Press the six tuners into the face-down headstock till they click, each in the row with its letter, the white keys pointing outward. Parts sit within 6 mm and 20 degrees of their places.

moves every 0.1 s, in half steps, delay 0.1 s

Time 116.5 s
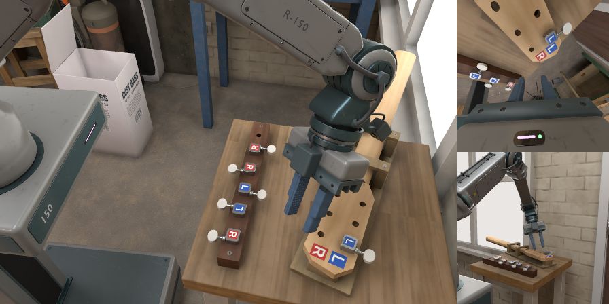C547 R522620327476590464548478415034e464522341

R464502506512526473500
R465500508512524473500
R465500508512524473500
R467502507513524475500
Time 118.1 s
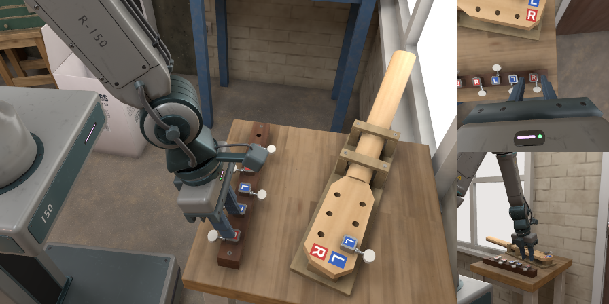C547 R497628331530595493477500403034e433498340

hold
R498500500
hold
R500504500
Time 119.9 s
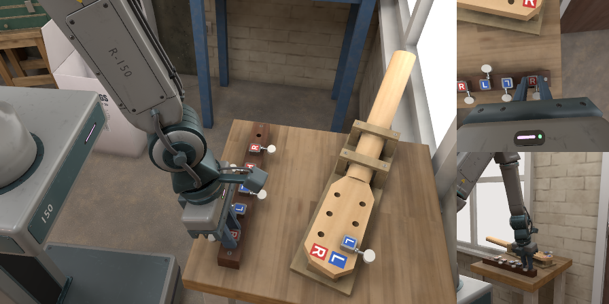C547 R498638331530595494477501403022e443503342

R500456500
R504428501500502498500
R514416499500504500500
R540420497500512500500
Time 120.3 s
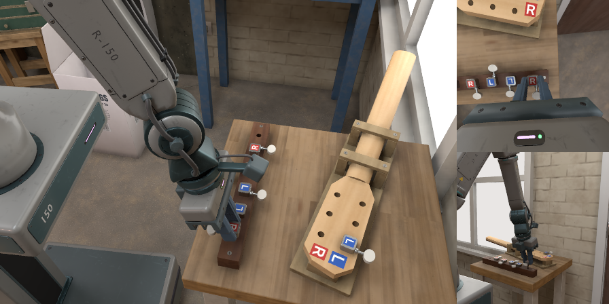C547 R498630331530595493477500403022e436499341

R569436495500518500500
R593464494500520500500
R601486494500520500500e556532496
R599502492500520500500
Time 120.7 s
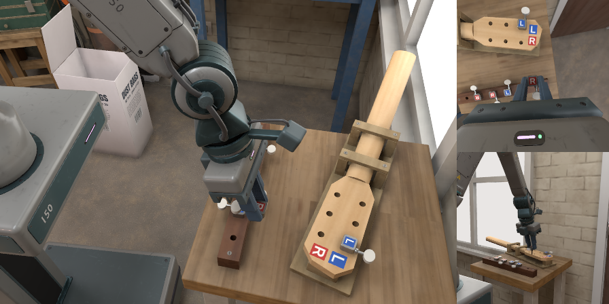C547 R510616330529595490467500406022e433498341

R590506492500518500500
R572512494498514498500
R554518496498510498500
R530520497
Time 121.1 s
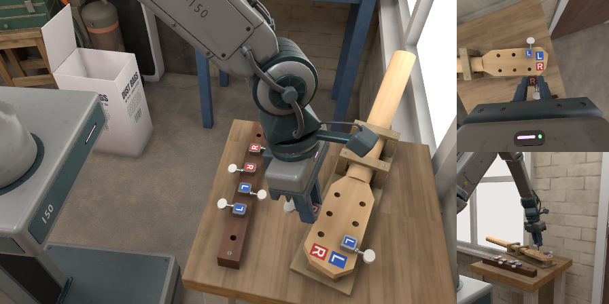C547 R527617329527595487456500410022e446506341

R512518497
R502512500
hold
hold
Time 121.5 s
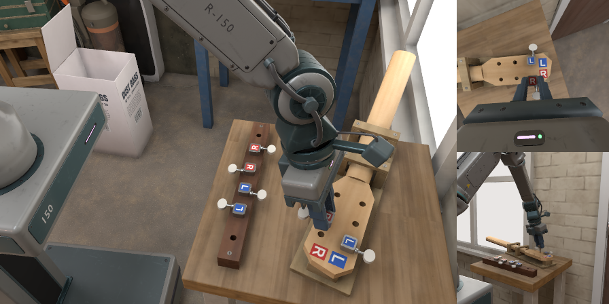C547 R533621328527595485453500412022e450509341

hold
R498510500502500500500
R498524502
R500536502
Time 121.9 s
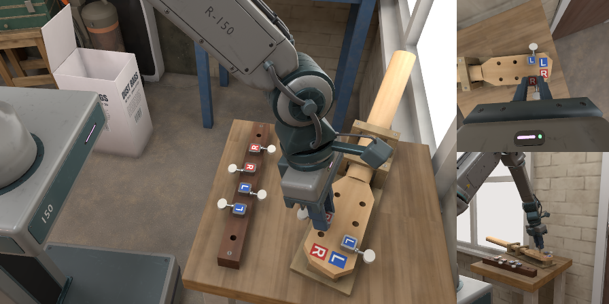C547 R532623329527595486453501412022e451509341

R500540502
R500538500
R500536500
R500532500
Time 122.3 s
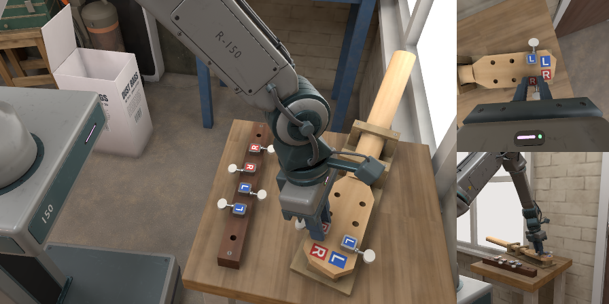C547 R533630329527595486453501412022e455513341

R498530500
R498532502
R498538502
R498540502
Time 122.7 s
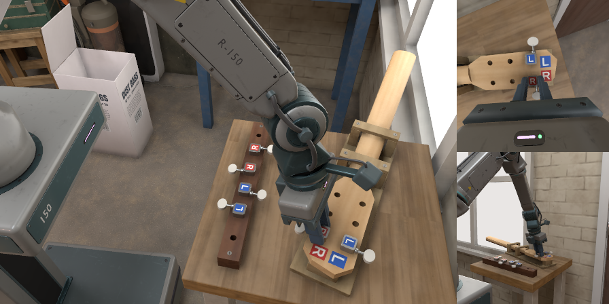C547 R533632329528595486453501412022e457514341

hold
hold
R498518502
R498498502
R498494502
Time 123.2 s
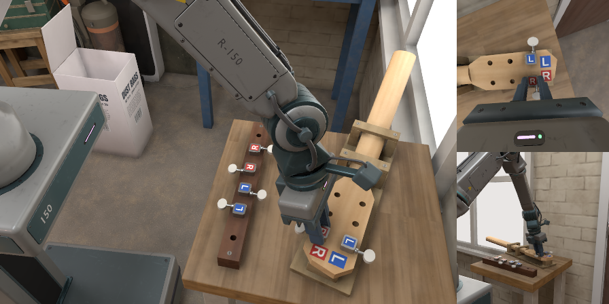C547 R533632329528595486453501412022e456514342

hold
R498492502
hold
R498494502500500500512
hold
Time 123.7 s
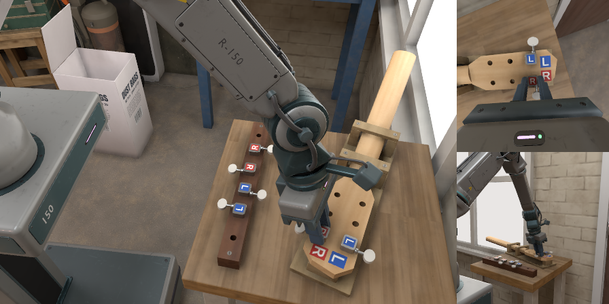C547 R533632329528595486453501412022e456514342

R498498502
R500502500
R500498498
R500492500
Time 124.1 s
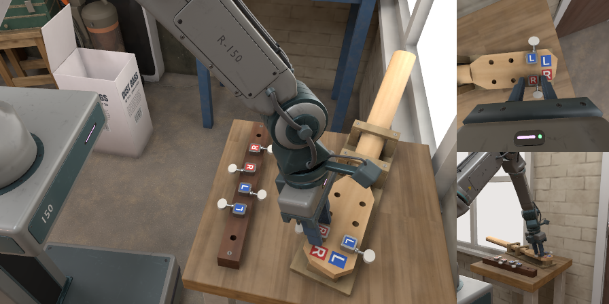C547 R533632329528595486453501412034e456513342

R498484500
R497464505
R486444511500498500500
R461448535500492500500e448456507
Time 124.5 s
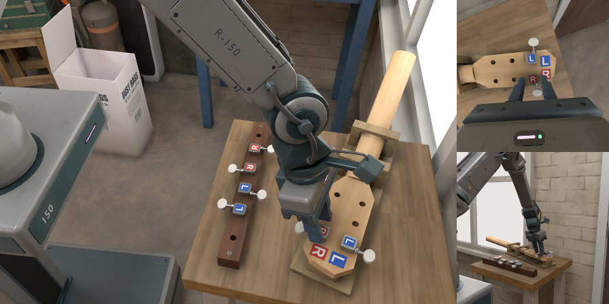C547 R532628329527595486453501412034e454511342

R434466560500484498500
R418484574500480498500
R415494578500478498500
R420506573500480498500
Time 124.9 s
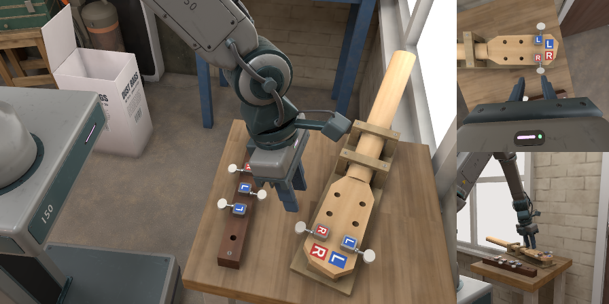C547 R521620340530595488461501408034e442502346

R427518568500482498500
R442530552498484500500
R461540535498488500500
R481538517500494500500
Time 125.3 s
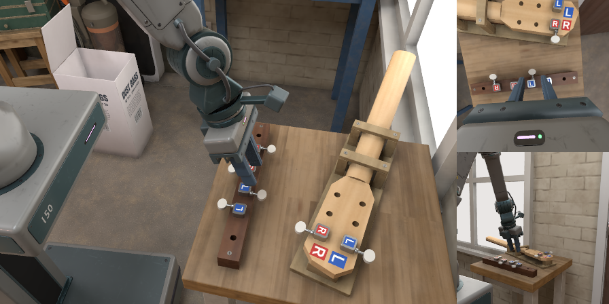C547 R507622352533594491473501404034e436497355

R491528506
R498514500
R500506500
hold
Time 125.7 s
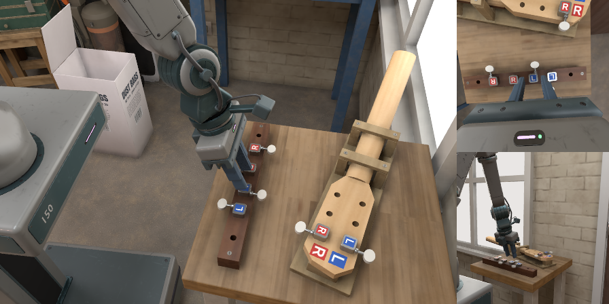C547 R503629356533594492477500403034e439499360

hold
R500520498
R502538498
R502544500
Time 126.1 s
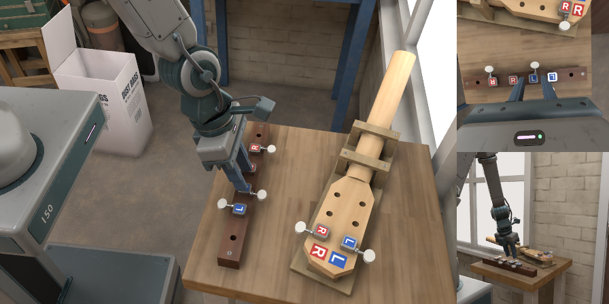C547 R503630355533594492477500403034e440500361

R502534500
R500518500
R500506500
hold
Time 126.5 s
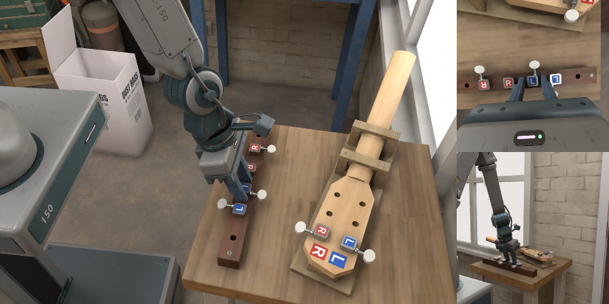C547 R503638355533594493477500403034e447504366

R498500500500498500466
hold
hold
hold
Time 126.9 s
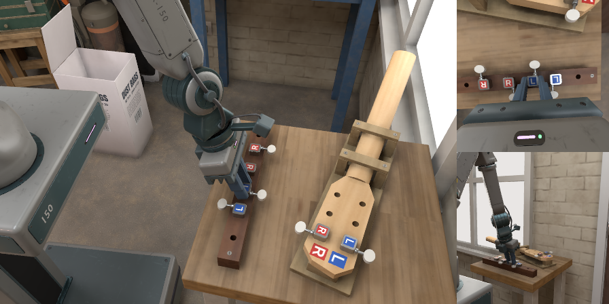C547 R503638355533594493477500403022e447504366

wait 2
R500478500
R502452500
R508422498500504500500
R518410496500506500500
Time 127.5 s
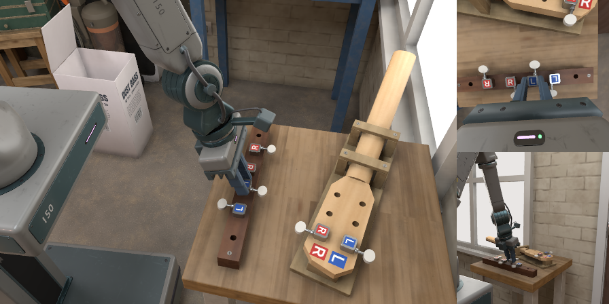C547 R503635356533594493477500403022e443501362

R546420488500510500500
R578442481500512500500
R601470475500516500500
R608488472500516500500e560538474
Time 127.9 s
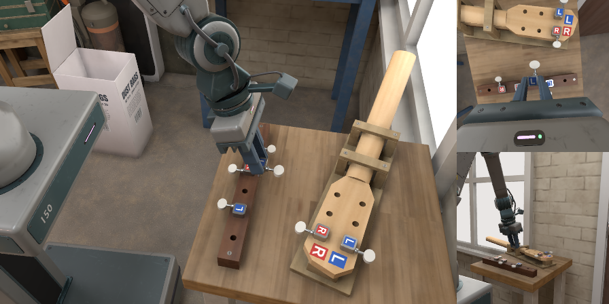C547 R512617353532594490471500404022e435497353

R608500472500516500500
R608502472500516500500
R603504475500514498500
R595506477500512498500
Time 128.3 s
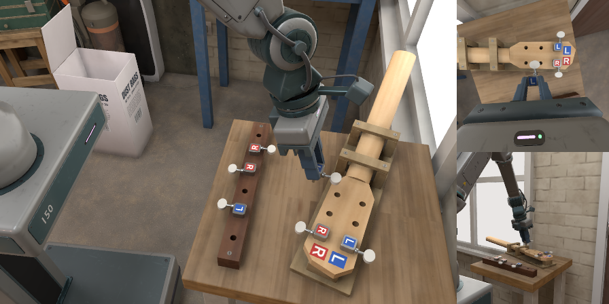C547 R532616348530594487461500408022e449506349

R577512479500510498500
R558518485500508498500
R533520493
R514518497
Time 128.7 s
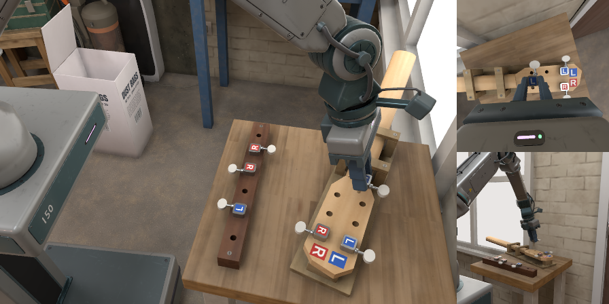C547 R551618343529594485453500412022e460516348

R504512499
hold
hold
hold
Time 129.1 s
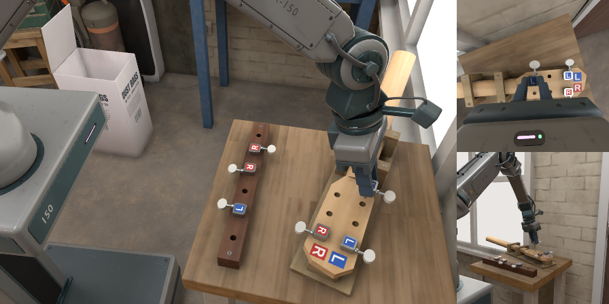C547 R553621343530594484453500412022e462519348

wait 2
R498510498
R498524498
R500536498
R500538500
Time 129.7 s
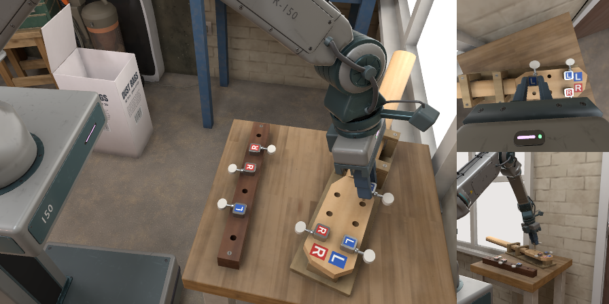C547 R553623343530594484453500412022e463519348

R498538500
R500534500
R500530500
R500528500500502500500
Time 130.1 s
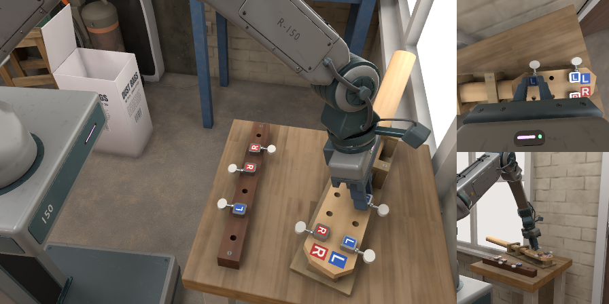C547 R553631343530594484453500412022e466523349

R498530500
R498536500
R498538500
hold
